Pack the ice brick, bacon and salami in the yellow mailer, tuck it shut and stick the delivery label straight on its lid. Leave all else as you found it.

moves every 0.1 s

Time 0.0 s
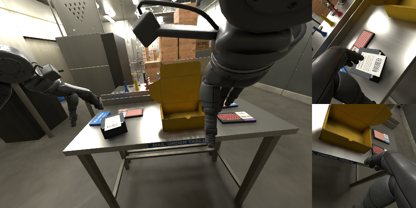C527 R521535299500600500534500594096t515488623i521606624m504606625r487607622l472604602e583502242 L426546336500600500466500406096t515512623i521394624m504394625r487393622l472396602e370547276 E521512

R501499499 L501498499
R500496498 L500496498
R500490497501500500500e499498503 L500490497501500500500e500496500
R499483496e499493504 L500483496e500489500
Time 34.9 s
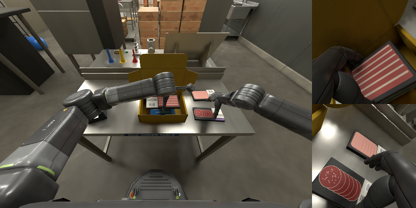C550 R572616342500600500505500600096t515488623i521606624m504606625r487607622l472604602e627567262 L505608347496600499502500400091t516506624i521401625m504401625r487401622l472405607e429575311 E500547

R499529500 L500528499
R499527499 L498526499500500500500
R498522499 L498520498e499507497
R499512499 L499515499
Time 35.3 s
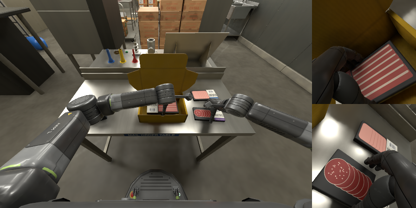C551 R572628342500600500505500600096t515488623i521606624m504606625r487607622l472604602e626571262 L505619347495600499502499400091t516506624i521401625m504401625r487401622l472405607e429580309 E500547

R499504499 L499511499
L499507499
hold
hold
Rt500502501i500498501m500497500r500497500l500498501 Lt500487502i500507501m500505500r500501500
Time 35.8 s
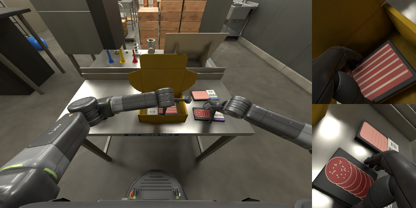C550 R572629343500600501505499600096t515488623i521606624m504606625r487607622l472604602e626571262 L505623347495600500502500400091t516507624i521401625m504401625r487401622l472405607e429581309 E500547

Rt500505501i500495501m500494500r500495500l500497502 Lt500496501i500502501m500502500
Rt500504501r500495500 Lt500501500i500499500m500499500r500499500
Rt500506501i500494501m500493501r500495500 Lt500501500i500499500m500499500r500499500l500499499
Rt500502501i500495500m500493501r500495500l500497502 Lt500501500i500498500m500498500r500498500l500498499
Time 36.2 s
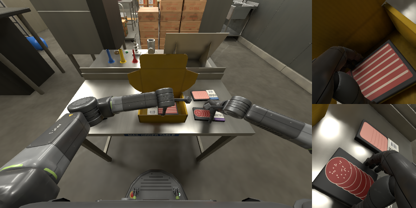C550 R572629343500600501505499600093t515493624i521599626m504603625r488600622l472601604e626571262 L505623347495600499502500400095t516509624i521399625m504400625r487400622l473406607e429581309 E500547

Ri500495500r500495500l500496502 Lt500501500m500497500r500497500l500497498
R499500498i500501500m500494501r500495500 Lt500504499i500496499m500494500r500494500l500493497
Rt499500500m500494501r500495500 Ll499491495
Rr500499500l500498501 Lt500502499l499491496
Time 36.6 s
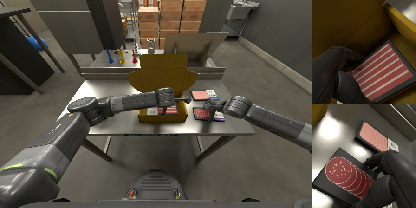C550 R572629343500600501505499600093t515491624i521599626m504601625r487596621l472598606e626571262 L505623347495600499502499400096t516513623i521395624m504394625r487394622l473400605e429581309 E500547

hold
Rt500501500m500494500r500501500l501498501 Lt499499500r500499500
Ri500501500l501496501
Rm500494500l500496502
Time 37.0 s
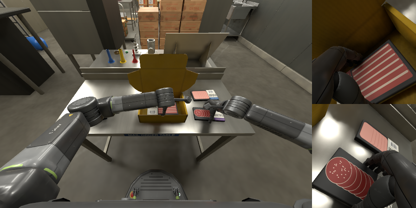C550 R572629343500600501505499600092t515492624i521600626m504598625r487597621l473593607e626571262 L505623347495600499502499400096t515512623i521394624m504394625r487393622l472396602e429581309 E500547

Rm500494501l500498501
Rm500494501l500495502
Rl500492501
Rl500496501
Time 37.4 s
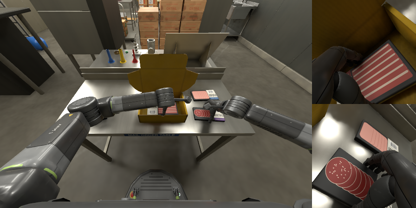C550 R572629343500600501505499600091t515492624i521600626m504596625r487597621l473586610e626571262 L505623347495600499502499400096t515512623i521394624m504394625r487393622l472396602e429581309 E500547

Rt500506501i500499500m500499500r500499500l500506498
Rt500512502i500495501m500497500r500498500
Rt500517503i500492502m500495501r500497500
Rt500516502m500493500
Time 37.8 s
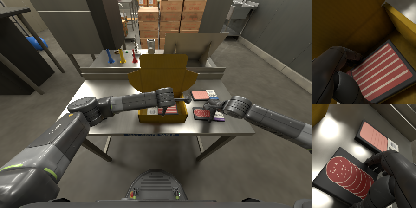C550 R572629343500600501505499600087t515496625i521598626m504597625r487597621l472594608e626571262 L505623347495600499502499400096t515512623i521394624m504394625r487393622l472396602e429581309 E500547

Ri500493501m500492500r500496501
L499498499
L499487499
Rt499515502 L499474499
L496461496
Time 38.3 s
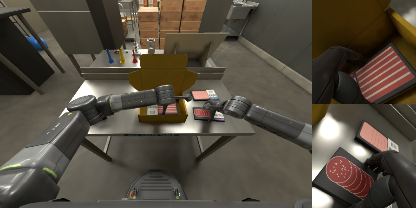C550 R572629342500600501505499600086t516496625i521597626m504596625r487596622l472594607e627571262 L505618347495600499502500400096t515512623i521394624m504394625r487393622l472396602e429579310 E500547

L491454491e494470508
L481455482e484465507
R499498498 L473461474e475465503
R499487498 L466469469e467463499
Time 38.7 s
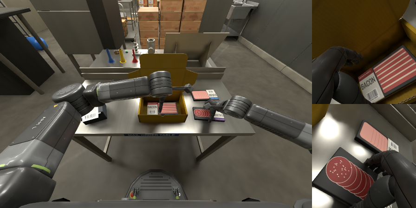C550 R572629342500600500505500600086t515496625i521597626m504596625r487596622l472594607e626571262 L498601341495600500502500400096t515512623i521394624m504394625r487393622l472396602e422567312 E500547

R497472499 L463473467e462456495
R488457501 L459478467499500499500e456454488
R477451502 L456480469e454463483
R463455503500499500500e487499531 L452483475499500499500e452478477
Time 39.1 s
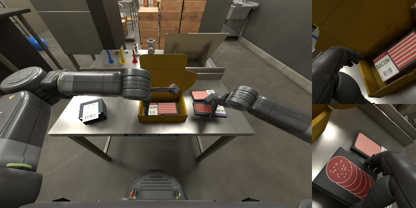C550 R568615343500600500505500600086t515495625i521597626m504596625r487596622l472594607e625569265 L482591328496600500502500400096t515512623i521394624m504394625r487393622l472396602e405550307 E500547

R453464504500498499500e480503541 L449486481499500499500e449491471
R446474506500498499500e473505546 L447487493500500498500e446497464
R443485505500498500500 L446491503e446502458
R442491505500498500500 L446492512500500499500e450503454
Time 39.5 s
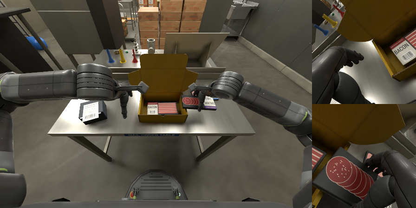C550 R547604345500600500502500600086t515495625i521597626m504596625r487596622l472594607e615571283 L461586324498600500502500400096t515512623i521394624m504394625r487393622l472396602e384547292 E500547

R442496504500498500500t498515502m501493501r501497500 L448492516500500499500e458509455
R441497504500498500500 L449492517500500499500
R441498504500498500500 L451493514
R442497504501498500500 L459494510
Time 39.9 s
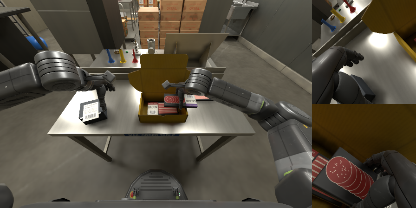C550 R523603346501600500500500600086t515495625i521597626m504596625r488596622l472594607e597574300 L440583330500600500501500400096t515512623i521394624m504394625r487393622l472396602e370550274 E500547

R446498504 L470494506
R457502503e461501519 L484496502
R471506501e474501511
R486505500
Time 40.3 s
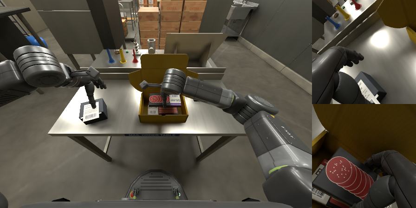C550 R505604348501600500499500600086t515495625i521597626m504596625r488596622l472594607e581575308 L432582332500600500501500400096t515512623i521394624m504394625r487393622l472396602e367551267 E500547

L502498499
hold
hold
hold
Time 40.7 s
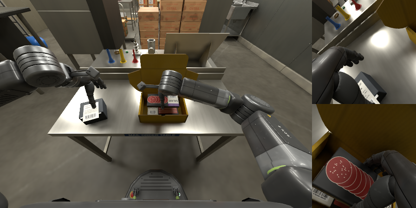C550 R503605348501600501499499600086t515495625i521597626m504596625r488596622l472594607e579576308 L432582332499600500501500400096t515512623i521394624m504394625r487393622l472396602e366551267 E500547

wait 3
Rt500515502m500493500
hold
R501502499
R501513499
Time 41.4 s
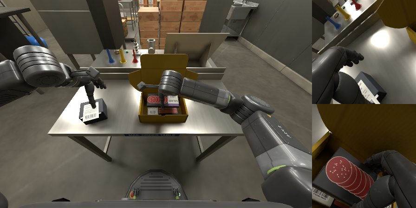C550 R503605348501600501498499600086t515495625i521597626m504596625r488596622l472594607e579576308 L432582332500600500501500400096t515512623i521394624m504394625r487393622l472396602e366551267 E500547

R501523499
R501527499
R501524499
R501519499
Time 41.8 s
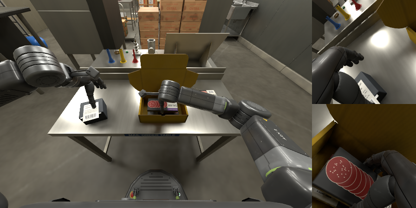C550 R503616348501600500498500600086t515495625i521597626m504596625r488596622l472594607e580582306 L432582332500600500501500400096t515512623i521394624m504394625r487393622l472396602e366551267 E500547

R501513499
R501506499
hold
hold
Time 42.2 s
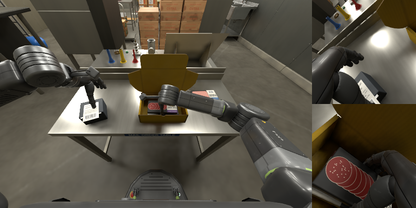C550 R503619348501600501498499600086t515495625i521597626m504596625r488596622l472594607e580583305 L432582332500600500501500400096t515512623i521394624m504394625r487393622l472396602e366551267 E500547

hold
R501501499t500512502i499495501m500494500
Rt500504501i500498500m500498500r500499500
Rt500499500i500501500m500501500r500501500
Ri500502500r500502500l500501499
Rt500499500i500500501m500502500r500502500l500502499
Rt500499500i500502500m500503500r500503500l500503499
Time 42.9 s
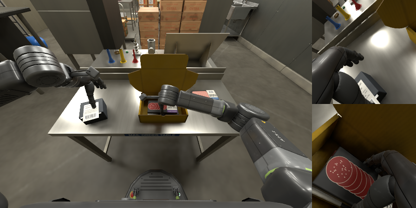C550 R503620348501600501499500600092t515492624i521600626m504598625r488598622l472595607e580583305 L432582332500600500501500400096t515512623i521394624m504394625r487393622l472396602e366551267 E500547

Rt500497499i500504499m500506500r500506500l500506498
Rt500496499i500506498m500508500r500508500l500508496
Ri500506498l500507496
Ri500503499
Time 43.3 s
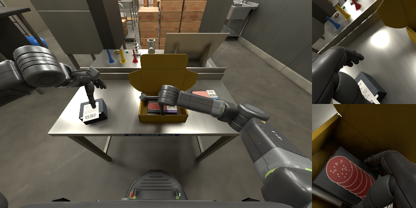C550 R503620348501600500499500600096t515488623i521606624m504606625r488606622l472603603e580584305 L432582332500600500501500400096t515512623i521394624m504394625r487393622l472396602e366551267 E500547

Rr500501500
hold
R501497499
R502487499
R502474498e501485506
R506461492
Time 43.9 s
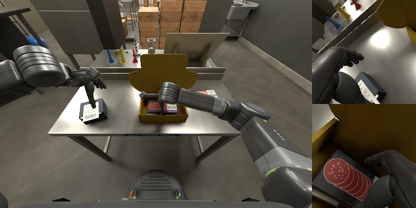C550 R503615348501600501499499600096t515488623i521606624m504606625r488607622l473602603e580581306 L432582332500600500501500400096t515512623i521394624m504394625r487393622l472396602e366551267 E500547

R511455482
R519459471
R526467461e525480495
R533475458e535470490
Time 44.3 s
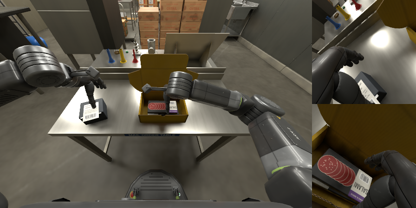C550 R510599337500600501499499600096t515488623i521606624m504606625r488607622l473602603e587573306 L432582332500600500501500400096t515512623i521394624m504394625r487393622l472396602e366551267 E500547

R537478459e543459485
R543480469e546461476
R548481481e549473467
R551483500 L501499499
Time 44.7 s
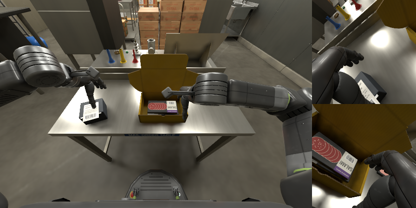C550 R527591325501600501499499600096t515488623i521606624m504606625r488607622l473602603e605559297 L432582332500600500501500400096t515512623i521394624m504394625r487393622l472396602e366551267 E500547

R551484516
R550485522499500500500
R550486520
R544488512
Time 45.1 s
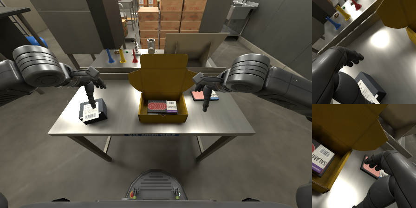C550 R547584333500600500498500600096t515488623i521606624m504606625r488607622l473602603e620556281 L432582332500600500501500400096t515512623i521394624m504394625r487393622l472396602e366551267 E500547

R534491505
R519495501
R507497500
hold
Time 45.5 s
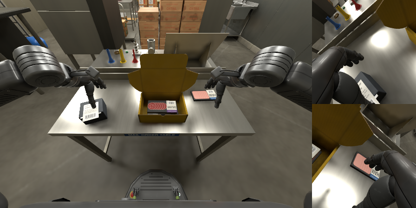C550 R557582334500600500498500600096t515488623i521606624m504606625r488607622l473602603e624555273 L432582332499600500501500400096t515512623i521394624m504394625r487393622l472396602e366551268 E500547

hold
R500500499
hold
B494496500
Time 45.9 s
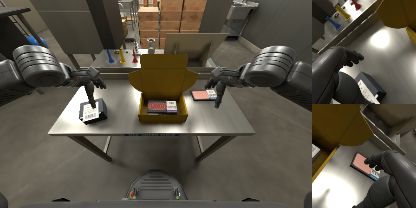C550 R557582334501600500498500600096t515488623i521606624m504606625r488607622l473602603e624555273 L432582332499600500501500400096t515512623i521394624m504394625r487393622l472396602e366551267 E500547

B482489501
B470482502
L504495493501500500500 B465478502
L504496494 B468480501
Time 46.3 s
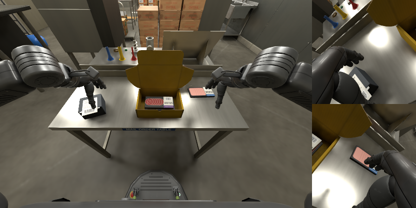C551 R557582333501600500499500600096t515488623i521606624m504606625r488607622l473602603e625555272 L432581331500600500501500400096t515512623i521394624m504394625r487393622l472396602e366550267 E500547

B479488500
hold
hold
hold
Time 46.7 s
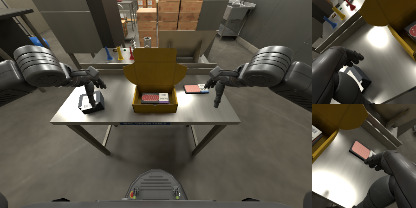C550 R556582335500600500498500600096t515488623i521606624m504606625r488607622l473602603e623556275 L431582333500600500501500400096t515512623i521394624m504394625r487393622l472396602e365551268 E500547

hold
hold
hold
hold
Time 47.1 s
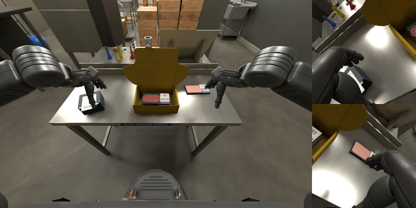C550 R557582334501600500499500600096t515488623i521606624m504606625r488607622l473602603e624555273 L432582332500600500501500400096t515512623i521394624m504394625r487393622l472396602e366551268 E500547

hold
hold
hold
hold
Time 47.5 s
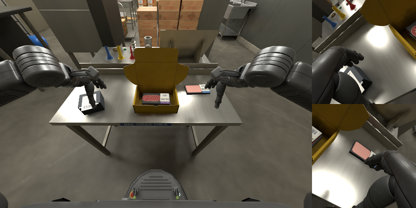C550 R557582334501600500499500600096t515488623i521606624m504606625r488607622l473602603e624555273 L432582332500600500501500400096t515512623i521394624m504394625r487393622l472396602e366551267 E500547

hold
hold
hold
R499500510501501503500 L509492506
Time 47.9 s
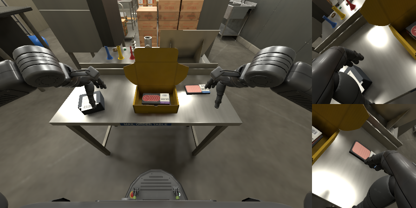C550 R557582334501600500499500600096t515488623i521606624m504606625r488607622l473602603e624555273 L432582332500600500501500400096t515512623i521394624m504394625r487393622l472396602e366551267 E500547

R499500519502503507500 L519485514501500500500
R500500523503505513500 L529477522504501500500
R501501522504507516500 L535473526507503500500
R501501519505508518500 L539469527509503499500
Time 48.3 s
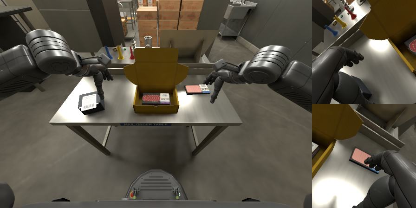C550 R556583343485599504505497600096t515488623i521606624m504606625r488607622l473602603e625558272 L443573340500600505499505400096t515512623i521394624m504394625r487393622l472396602e373548280 E500547

R501500516505508518500 L539469526510503499500
R500500515505507518500 L538469527511504499500e528487529
R500501514505507518500 L537471528512504499500e527488525
R500501514505507518500 L538472529513504498500e528489523
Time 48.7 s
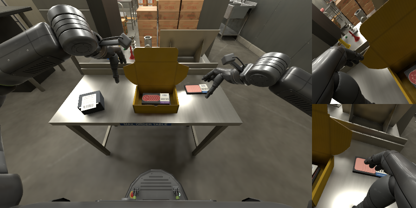C550 R555583350461591513517493598096t515488623i521606624m504606625r488607622l473602603e626560268 L458561353502598520494520402096t515512623i521394624m504394625r487393622l472396602e385543293 E500547

R500500514505508518500 L539474529513504498500
R499501513504508518500 L540479530512504499500
R499501513504507518500 L540483531512504499500
R500502513505507518500 L541493532511504499500
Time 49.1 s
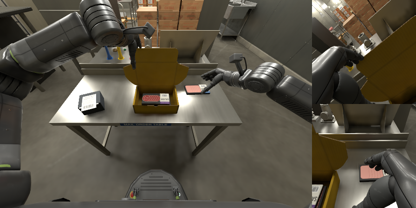C550 R554583357441577523529494595096t515488623i521606624m504606625r488607622l473602603e627563264 L475552367505593536489536407096t515512623i521394624m504394625r487393622l472396602e398540302 E500547

R499502512505508518500 L541503532510504499500
R499501512505508518500 L539515531508503499500e533508516
R498501512504507518500 L534522527506502499500
R497501513504507518500 L524525519
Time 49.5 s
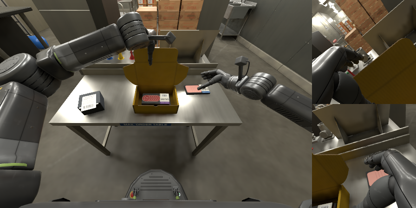C550 R553584363426558534540498591096t515488623i521606624m504606625r488607622l473602603e627566262 L492557381507589545486546412096t515512623i521394624m504394625r487393622l472396602e412543309 E500547

R497502513505508518500 L513522510
R497502513505508518500 L504513503
R497502514505507518500
R497501516504508518500e490526506 L499500499
